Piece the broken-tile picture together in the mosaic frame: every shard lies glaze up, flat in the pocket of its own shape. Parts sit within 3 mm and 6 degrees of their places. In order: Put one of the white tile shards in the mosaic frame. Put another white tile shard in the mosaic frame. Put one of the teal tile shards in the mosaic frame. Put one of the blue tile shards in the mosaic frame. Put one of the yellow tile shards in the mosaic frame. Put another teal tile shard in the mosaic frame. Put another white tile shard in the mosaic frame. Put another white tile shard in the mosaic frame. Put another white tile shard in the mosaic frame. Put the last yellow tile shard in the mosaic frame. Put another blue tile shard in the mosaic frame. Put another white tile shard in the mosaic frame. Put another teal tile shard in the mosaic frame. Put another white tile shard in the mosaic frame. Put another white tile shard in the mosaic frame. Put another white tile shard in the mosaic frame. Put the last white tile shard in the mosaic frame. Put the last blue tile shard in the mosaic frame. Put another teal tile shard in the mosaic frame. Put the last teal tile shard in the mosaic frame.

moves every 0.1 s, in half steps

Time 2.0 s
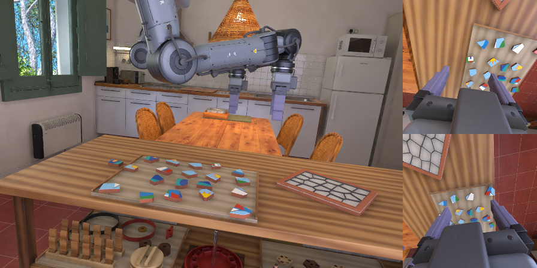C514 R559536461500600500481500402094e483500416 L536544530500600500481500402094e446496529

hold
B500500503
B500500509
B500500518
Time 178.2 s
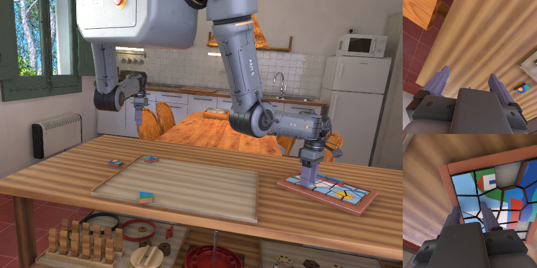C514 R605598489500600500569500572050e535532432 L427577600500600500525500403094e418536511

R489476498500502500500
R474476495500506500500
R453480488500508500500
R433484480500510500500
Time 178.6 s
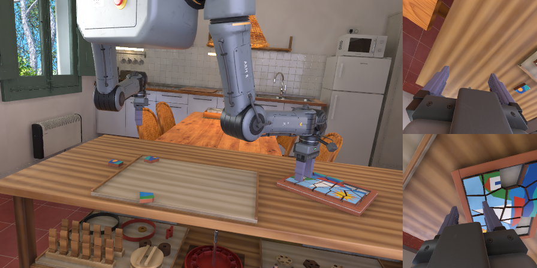C514 R597593486500600500573500569057e529534429 L427577600500600500525500403094e418536511

R412490476500510500500
R400496474500510500500
R395500471498510501500
R395500471498510501500e436506432
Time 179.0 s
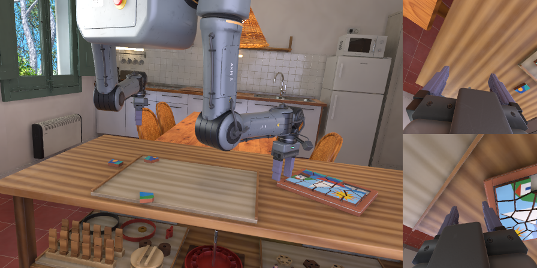C514 R578592481500600500577500563057e513538417 L426577600500600500525500403094e418536511

R397500471501510502500e443500429
R397500471501510502500e449494427
R395502471500510500500e455490427
R395502471500512500500e467486425
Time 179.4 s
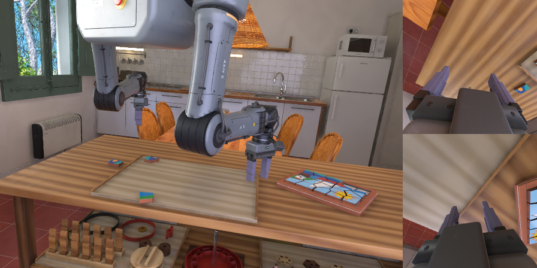C514 R555592475501600500582499557057e502537400 L427577600500600500525500403094e418536511

R395500471498512501500e478482425
R398500472500510500500e491478426
R398500472501510502500e507478427
R397500471501510502500e525478431
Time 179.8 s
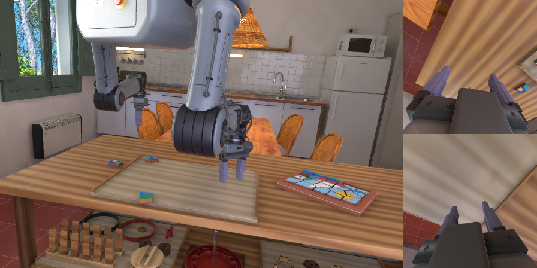C514 R528592467500600500587500549057e501532383 L426577600500600500525500403094e418536511

R398500472500510500500e544478441
R396500473500510500500e560480454
R396500475501510502500e573484472
R396500473501510502500e581490495
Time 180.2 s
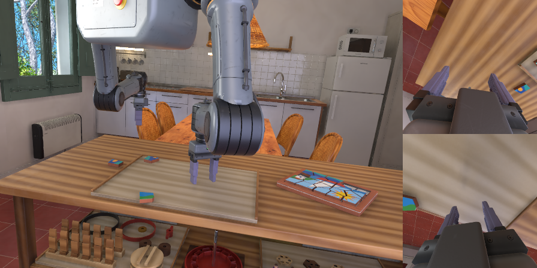C514 R508592462500600500591500542057e516528372 L427577600500600500525500403094e418536511

R396500473500510500500e583496516
R396502475500510500500e577502539
R396504475501510502500e562510558
R396506475501510502500
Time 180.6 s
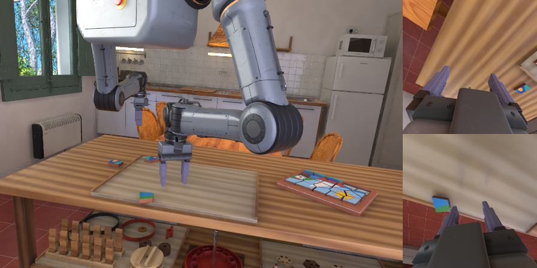C514 R485592455500600500594500535057e534528381 L427577600500600500525500403094e418536511

R406508478500510500500
R421508483500510500500
R442508488499508503500
R463508493499506503500
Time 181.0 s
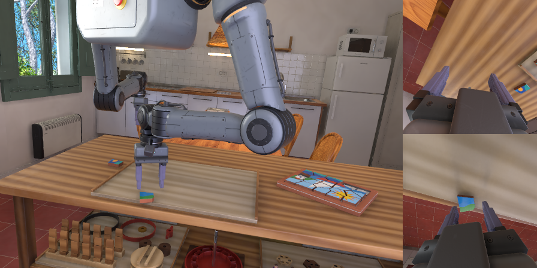C514 R466594450500600500596500527057e537531394 L426577600500600500525500403094e418536511

R481504496
hold
hold
hold
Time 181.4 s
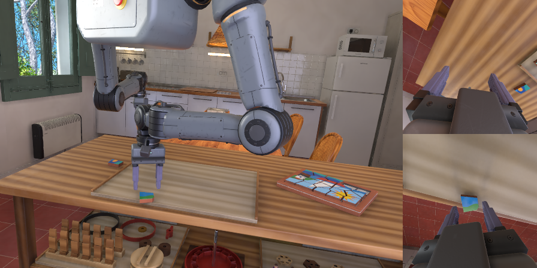C514 R465595449500600500596500526057e536532395 L427577600500600500525500403094e418536511

R499514503
R500526504
R499528503
R501524502
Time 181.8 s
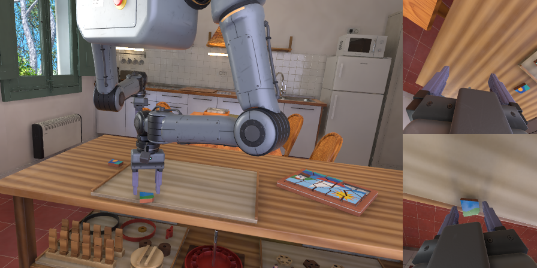C514 R465600450500600500596500526057e534532394 L427577600500600500525500403094e418536511

R500518500
R500510500
hold
hold
R500500500500500500482
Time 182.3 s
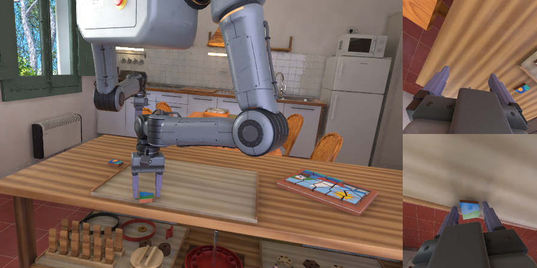C514 R465602450500600500596500527057e533532393 L427577600500600500525500403094e418536511

hold
hold
hold
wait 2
R500498500
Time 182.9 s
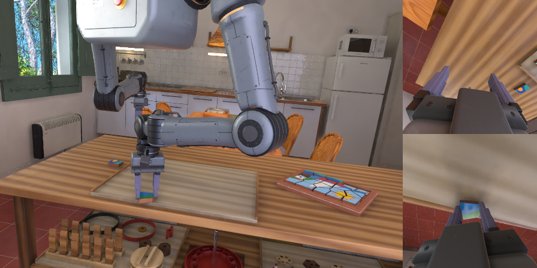C514 R465602450500600500596500527042e533532393 L427577600500600500525500403094e418536511

R500488500
R503476501
R513470506500504500500
R523468510500508500500
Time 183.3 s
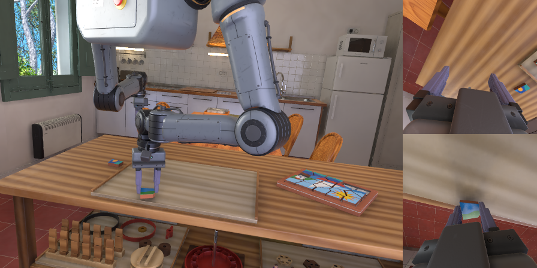C514 R466597451499600500597501525042e535532393 L427577600500600500525500403094e418536511

R543472518500514500500
R564480529500518500500
R582486537499518498500
R595492541501516497500
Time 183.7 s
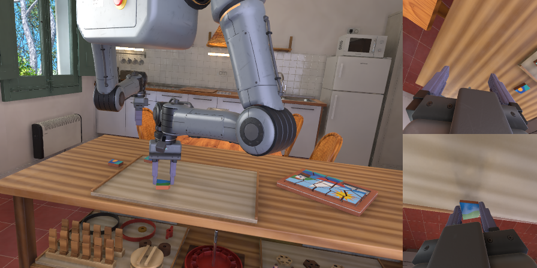C514 R479592457499600499599501513042e533530385 L427577600500600500525500403094e418536511

R601496545502516499500
R601500545500518500500
R601502547499518498500
R604500548501518497500
